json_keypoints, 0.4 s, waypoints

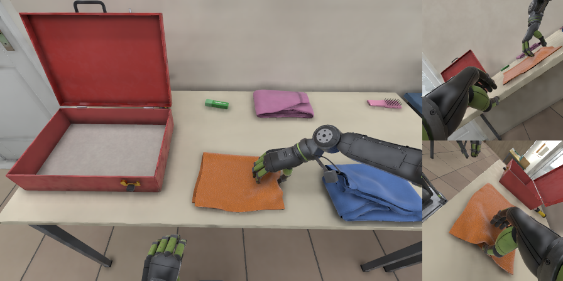R 452 -190 28, 0 9 -100, 2 100 9, 54, tips 15 12 124, 21 82 125, 4 82 125, -12 82 122, -27 84 109. L 241 77 43, 71 -13 -69, -69 11 -72, 18, tips 15 -31 124, 21 -63 125, 4 -63 125, -13 -64 122, -28 -66 109. Base. Head 0 48. Camera 100 -1 612, 67 0 -74, 0 -100 0
{"right": {"points": [451.4, -200.0, 147.8, 450.8, -226.5, 25.0, 452.6, -152.6, 31.5], "thumb": [14.8, 12.3, 124.4], "index": [20.8, 81.6, 125.0], "middle": [4.1, 81.6, 125.1], "ring": [-12.3, 81.8, 121.9], "little": [-27.2, 83.7, 109.3]}, "left": {"points": [155.6, 93.1, 126.2, 227.7, 79.5, 29.4, 253.5, 75.3, 56.5], "thumb": [15.3, -30.6, 124.0], "index": [21.0, -63.1, 125.2], "middle": [3.8, -63.4, 125.1], "ring": [-12.6, -63.5, 121.9], "little": [-28.0, -65.5, 108.8]}, "base": [0.0, 0.0, 0.000], "head": [0.001, 0.837]}

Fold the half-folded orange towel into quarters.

{"right": {"points": [452.4, -195.3, 146.4, 451.9, -224.4, 24.2, 453.3, -150.3, 29.1], "thumb": [14.9, 11.8, 124.0], "index": [20.7, 82.3, 125.0], "middle": [4.0, 82.3, 125.1], "ring": [-12.2, 81.8, 121.8], "little": [-27.8, 82.9, 109.3]}, "left": {"points": [155.5, 93.2, 126.2, 227.5, 79.4, 29.3, 253.4, 75.2, 56.6], "thumb": [15.4, -30.4, 124.0], "index": [21.0, -63.2, 125.1], "middle": [3.9, -63.2, 125.1], "ring": [-12.6, -64.0, 121.9], "little": [-27.9, -65.6, 108.7]}, "base": [0.2, 0.0, 0.000]}
